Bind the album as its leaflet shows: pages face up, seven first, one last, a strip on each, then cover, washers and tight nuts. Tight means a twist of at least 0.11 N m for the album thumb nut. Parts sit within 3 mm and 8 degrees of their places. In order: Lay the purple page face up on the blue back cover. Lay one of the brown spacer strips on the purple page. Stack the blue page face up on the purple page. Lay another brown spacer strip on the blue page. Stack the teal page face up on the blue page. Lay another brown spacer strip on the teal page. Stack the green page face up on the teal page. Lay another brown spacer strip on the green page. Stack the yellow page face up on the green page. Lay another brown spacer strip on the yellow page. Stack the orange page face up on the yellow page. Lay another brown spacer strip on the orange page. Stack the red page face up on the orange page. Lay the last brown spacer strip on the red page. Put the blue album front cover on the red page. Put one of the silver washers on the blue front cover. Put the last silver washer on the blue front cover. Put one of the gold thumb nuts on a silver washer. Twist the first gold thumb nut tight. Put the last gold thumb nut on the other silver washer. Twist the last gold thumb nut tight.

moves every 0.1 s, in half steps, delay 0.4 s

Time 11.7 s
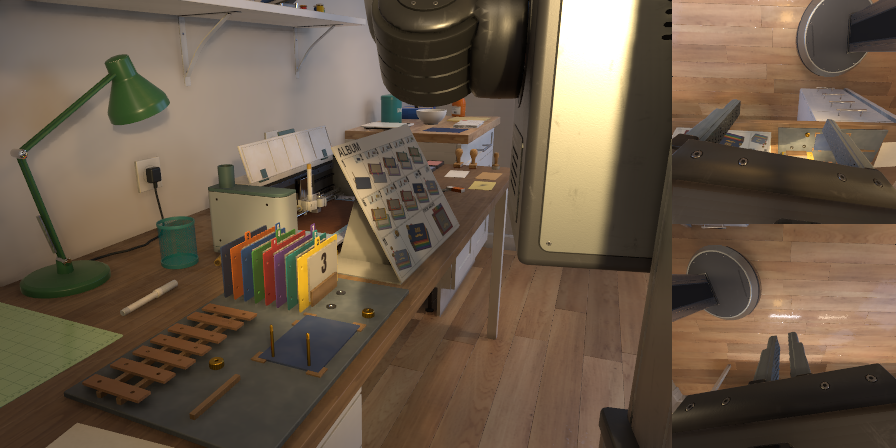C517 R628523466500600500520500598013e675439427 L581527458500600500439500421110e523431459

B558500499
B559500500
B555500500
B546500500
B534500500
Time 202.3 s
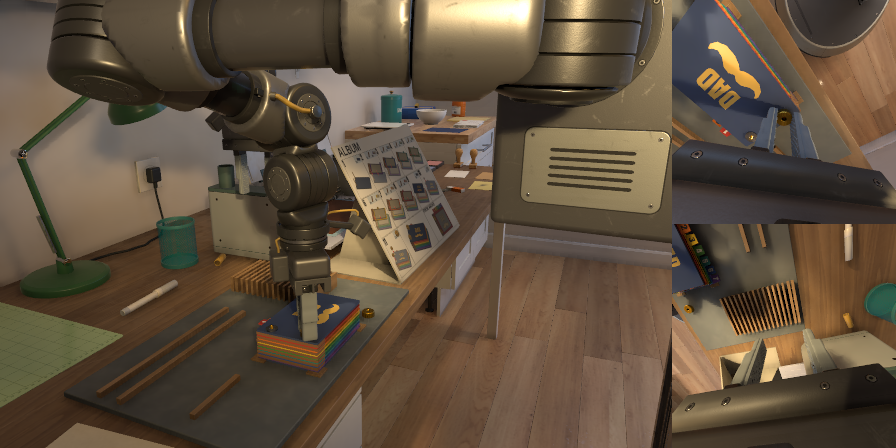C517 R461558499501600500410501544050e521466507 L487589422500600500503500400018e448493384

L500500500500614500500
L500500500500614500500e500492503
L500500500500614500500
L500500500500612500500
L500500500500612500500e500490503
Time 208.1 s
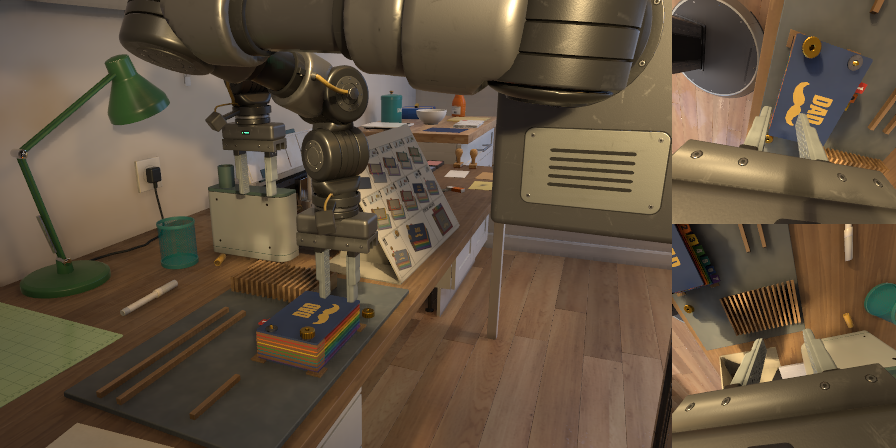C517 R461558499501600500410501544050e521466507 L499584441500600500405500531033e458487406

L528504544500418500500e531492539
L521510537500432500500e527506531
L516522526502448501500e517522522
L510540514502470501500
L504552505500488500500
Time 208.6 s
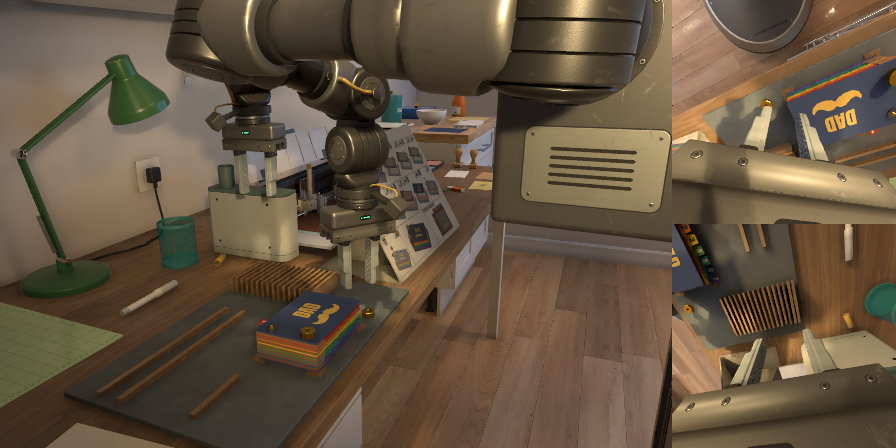C517 R461558499501600500410501544050e521466507 L507585454500600500414500448033e466490418

L502538501
L500514500
hold
hold
hold
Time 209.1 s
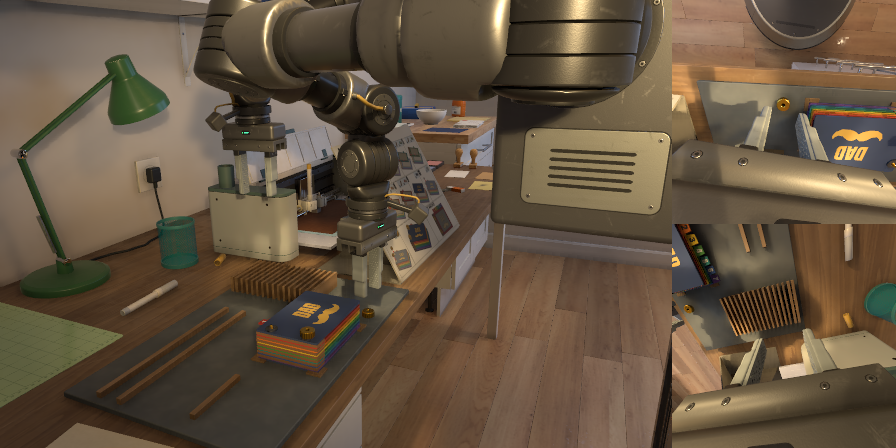C517 R461558499501600500410501544050e521466507 L510593460500600500441500419033e471496424

L500518500
L500536500
L502536501
L500526503
L500514500
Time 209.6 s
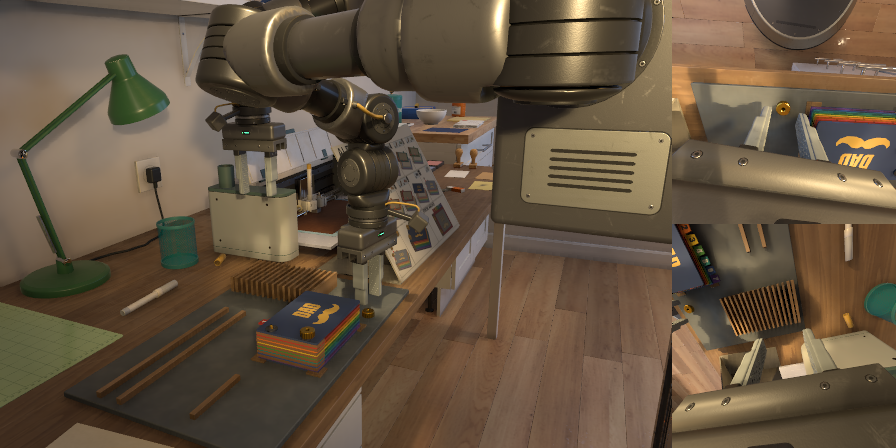C517 R461558499500600500410501544050e521466507 L510594460500600500441500419033e471497424

L501506498500500500478
hold
L500500500
hold
hold
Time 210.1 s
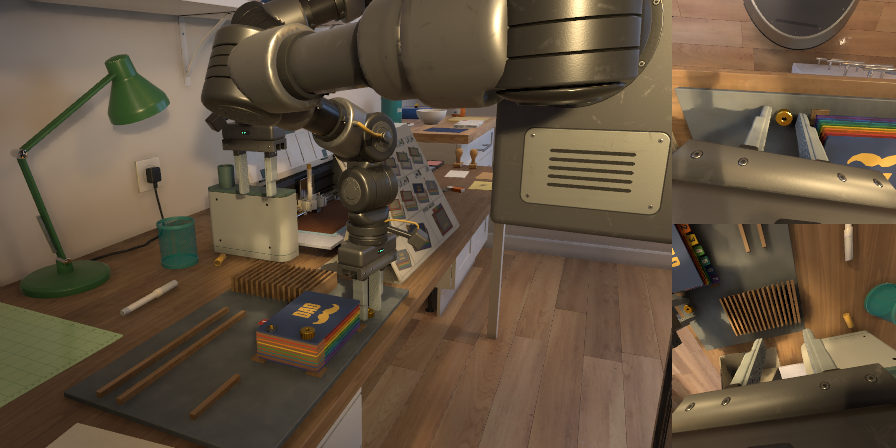C517 R461558499501600500410501544050e521466507 L511602460500600500441500419033e472503424

L500500500
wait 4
L500496500
L500470500
L500440500
L498422496500496500500
L491422491500488500500
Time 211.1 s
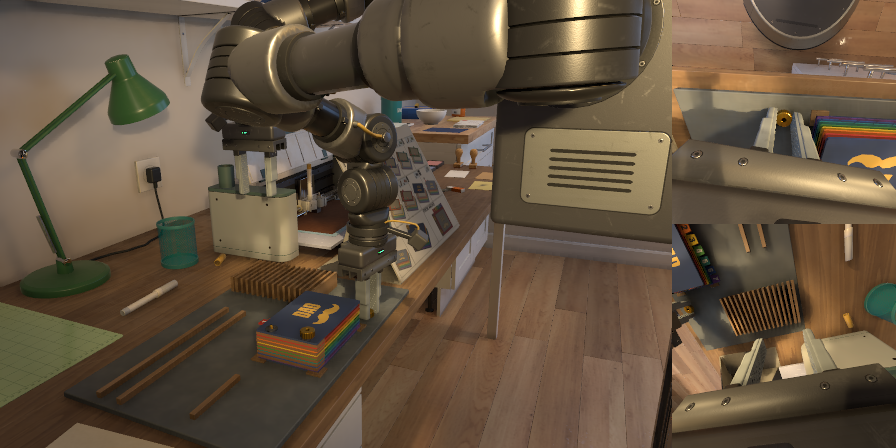C517 R461558499501600500410501544050e521466507 L511602460500600500441500419020e472503424

L477450481500470500500
L463480469500452500500
L451496458500436500500e465480456
L444500451498424499500e463472449
L438498446498416499500
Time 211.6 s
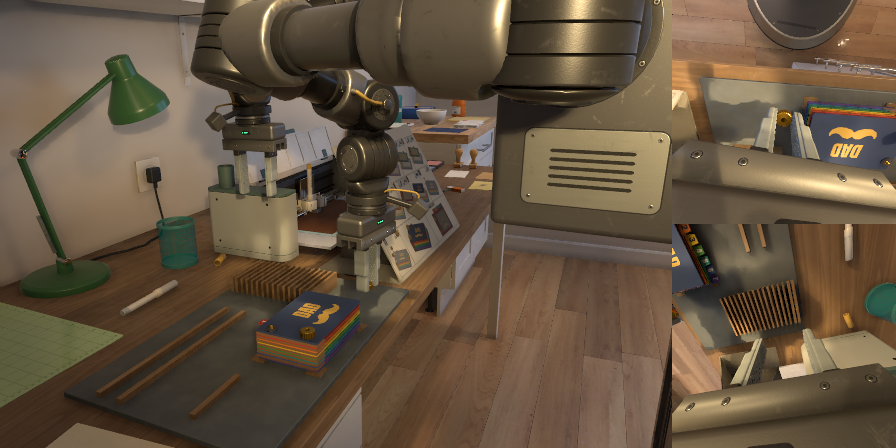C517 R461558499501600500410501544050e521466507 L510587460500600500444500417020e469493423

L436498445500412500500
L434498444500412500500
L434498444500412500500
L438498446500416500500e465500421
L443498450500422500500e475498431
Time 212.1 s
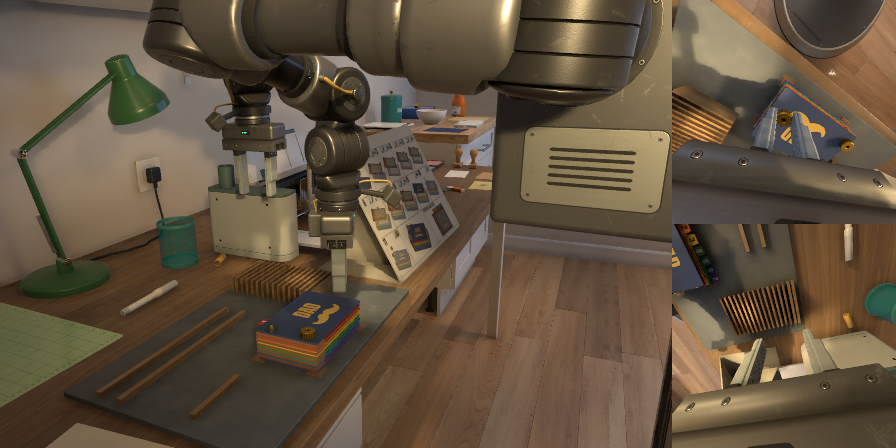C517 R461558499500600500410500544050e521466507 L495584447500600500510500400020e457489405

L452498457499434502500
L461500465499446502500
L473510476500462500500
L483520486500478500500
L492516494500490500500
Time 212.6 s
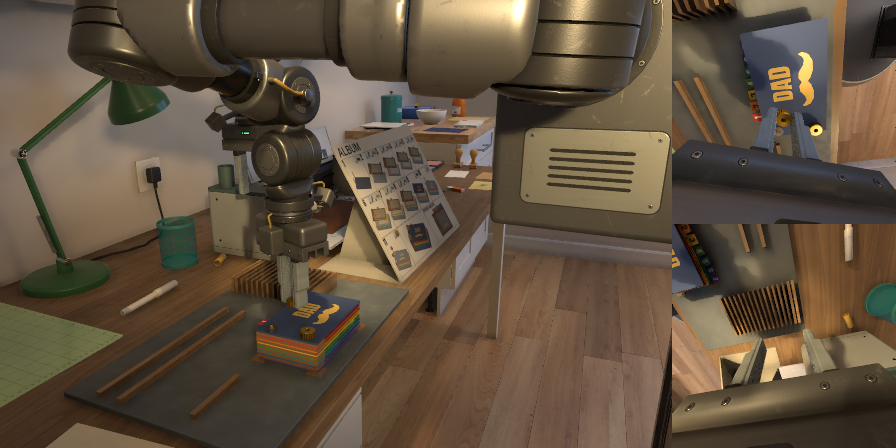C517 R461558499501600500410501544050e521466507 L480584434500600500571500430020e450489389

L498504499500496500500
hold
hold
L500506500
L502512501
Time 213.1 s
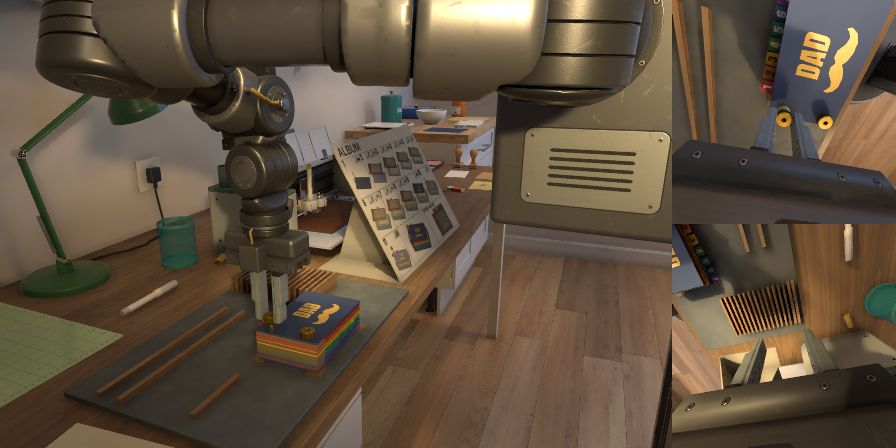C517 R461558499501600500410501544050e521466507 L473587428500600500590500456020e447492381

L502512501
L500510500
hold
hold
hold
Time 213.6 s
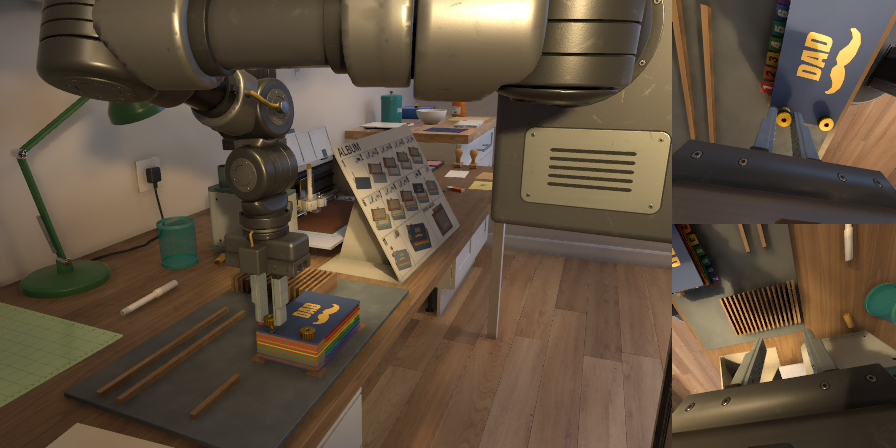C517 R461558499501600500410501544050e521466507 L474588428500600500590500456020e447493381

L500502500500546500500
L500502500500590500500e501486506
L500502500500608500500
L500502500500612500500
L500502500500612500500
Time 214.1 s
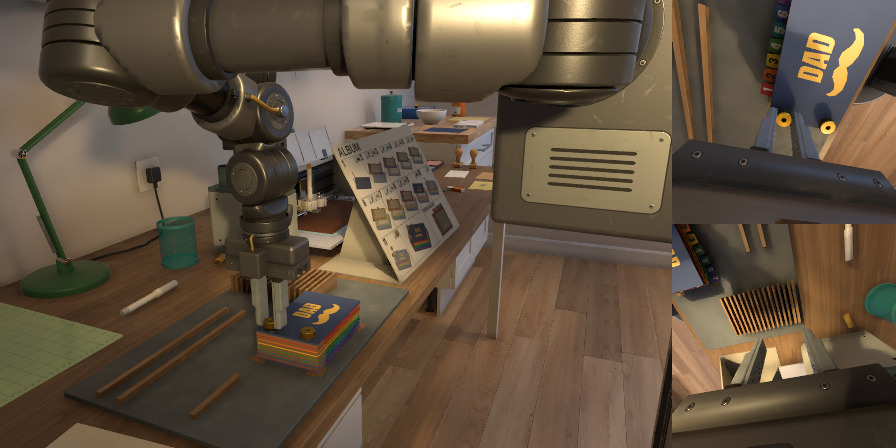C517 R461558499500600500410500544050e521466507 L474589428500600500590500456020e447494381

L499502502500612500500e503484510
L499502502500610500500
L499502502500610500500
L500502503500612500500
L500502503500612500500e503484510
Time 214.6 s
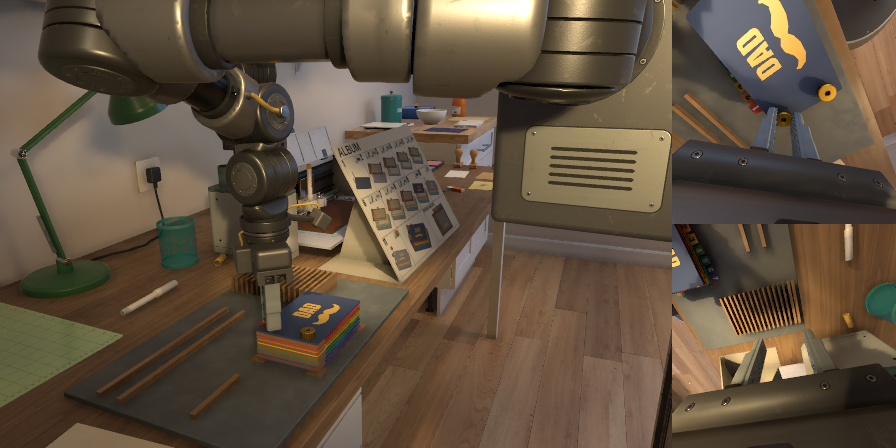C517 R461558499500600500410500544050e521466507 L474589428500600500519500402020e448491382

L500502503500612500500
L500502503500610500500
L500502503500610500500
L500502503501610498500e504486508
L502502504501612498500
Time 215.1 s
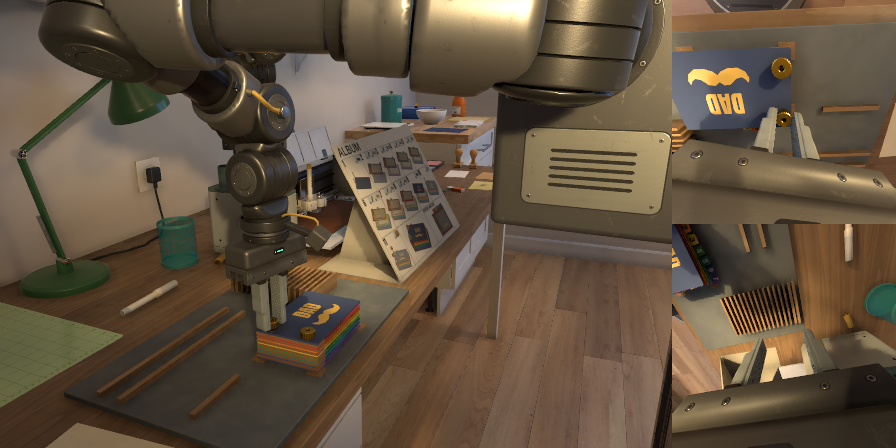C517 R461557499501600500410501544050e521466507 L474589428500600500426500432020e448487384

L502502504500612500500
L502502504500610500500
L503502502501612498500e498506496
L503502502501612498500
L503502502501612498500
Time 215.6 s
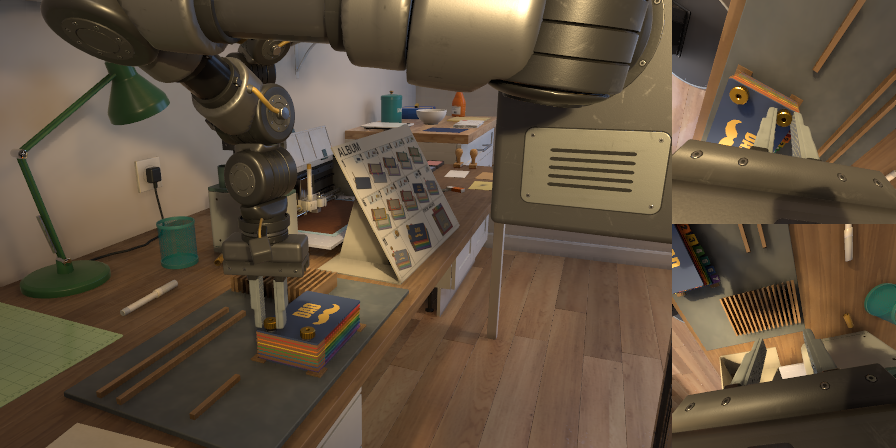C517 R461558499501600500410501544050e521466507 L473589428500600500404500527020e449483386

L503502502500610500500
L503502502500604500500
L503502502498566499500
L504502501498526499500
hold
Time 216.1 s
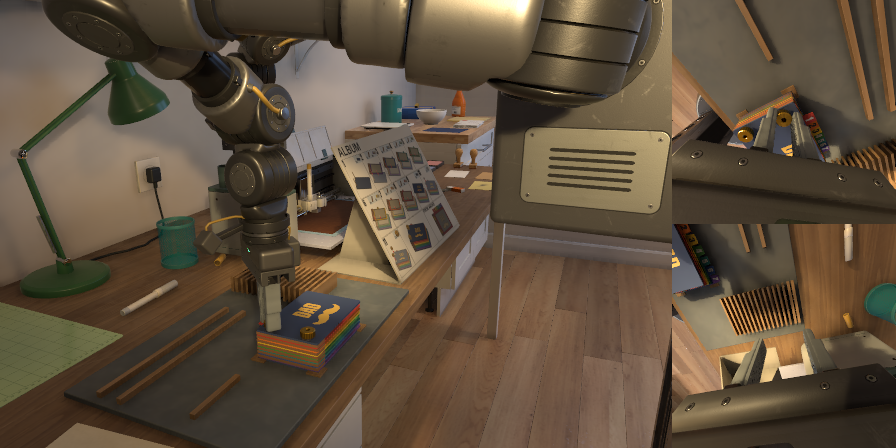C517 R461558499501600500410501544050e521466507 L473589428500600500481500598020e450481387

L504502501501500498500
hold
hold
hold
L504502501500498500515
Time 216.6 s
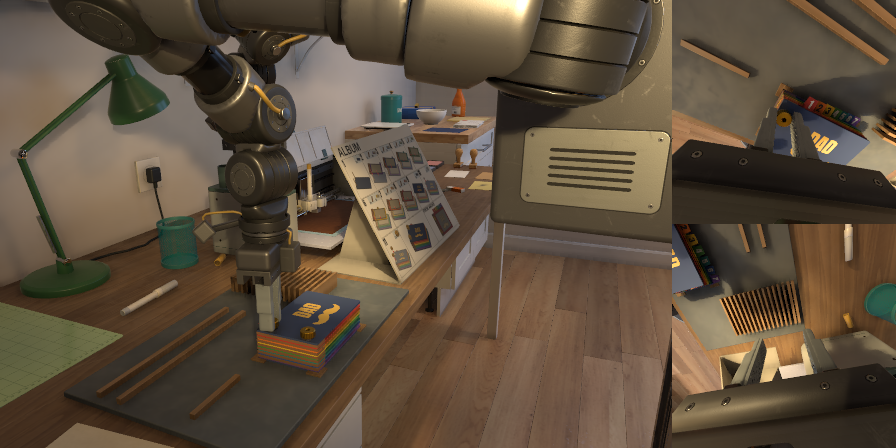C517 R461558499501600500410501544050e521466507 L473589428499600500521500598020e450480388

L503500500500488500509
L503500500501450498500
L500500500501410498500e497508493
L500500500500390500500
L500498500500386500500
L500498500500388500500
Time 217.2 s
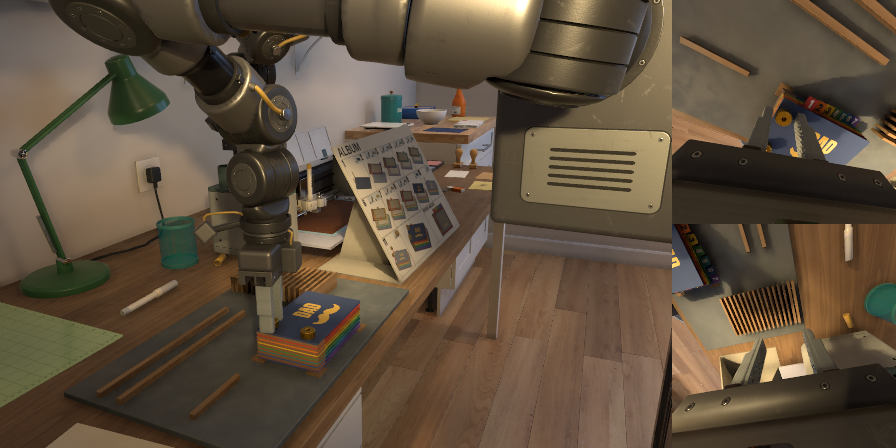C517 R461558499501600500410501544050e521466507 L474589428499600500517500598034e450481388

L500500500500388500500
L500500500500386500500e498510496
L500502500500386500500
L502500501500386500500
L502500501500386500500
